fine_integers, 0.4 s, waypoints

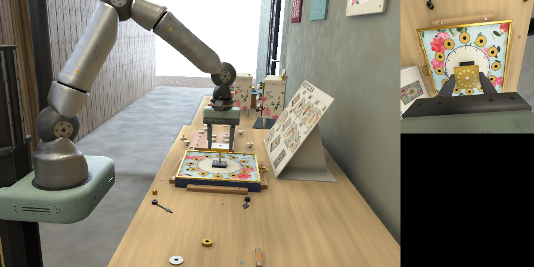R 490 165 99, 0 0 -100, -100 0 0, 55. Base. Camera 519 -937 453, -8 96 -28, 100 9 3
48958,16538,9938,22224,-22126,14,5541,0,0,0

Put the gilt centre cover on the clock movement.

48935,16571,9574,22234,-22203,-5,4539,0,-20,0
